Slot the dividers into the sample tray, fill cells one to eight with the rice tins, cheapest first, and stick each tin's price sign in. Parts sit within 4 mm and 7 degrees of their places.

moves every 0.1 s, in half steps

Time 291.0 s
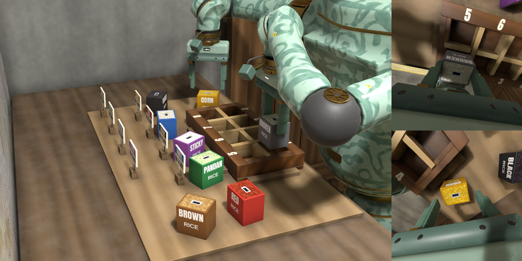C525 R508617567500600501401500516074e529568634 L543612490500600499465501594058e555577419

hold
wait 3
L504502498
L503502497
L503502497
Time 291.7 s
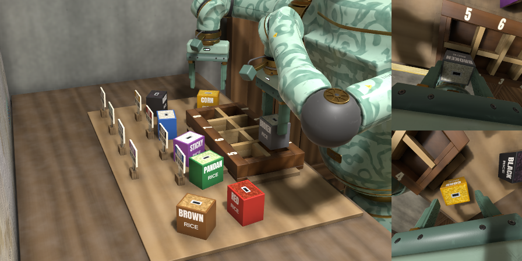C525 R508617567500600500401500516074e529568634 L543613490500600499465501594058e556577419

hold
hold
L503502497
L503504497
L503510497
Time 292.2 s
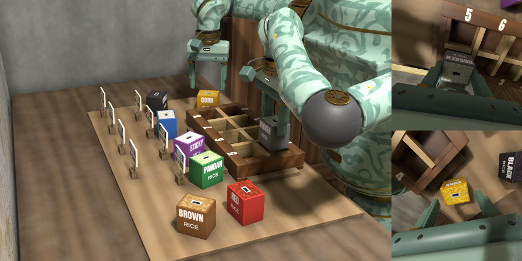C525 R508617567500600500401500516074e529568634 L543613489500600499465501594058e556577419

L503516500
L503520500
L504522498
L503526497
